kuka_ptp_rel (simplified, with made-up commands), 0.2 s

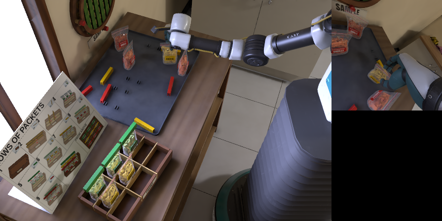R joints 34 22 58 -14 -79 68, 529 -523 921, 0 4 -100, 22 -97 -4, 30, tips 15 24 124, 24 70 125, 6 69 125, -10 40 66, -22 39 60. Torso joints 441. Base. Camera 555 639 2044, 0 -58 -82, -100 0 0

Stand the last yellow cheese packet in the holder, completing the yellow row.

PTP_REL {A1 -0.20, A2 0.13, A3 0.34, A4 0.15, A5 -0.15, A6 -0.04}
GRIP(30.2)
